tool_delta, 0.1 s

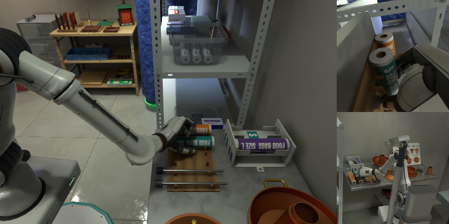R 86 624 647, 74 64 19, 2 -30 95, 53, tips 21 29 176, 34 103 178, 9 104 177, -14 57 93, -30 55 84. Base. Camera 653, -1 59 81, 100 1 0

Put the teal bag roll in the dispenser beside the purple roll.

R500500500500500500489t501508500i500492500m500492500r500500500l500500500 B500500500
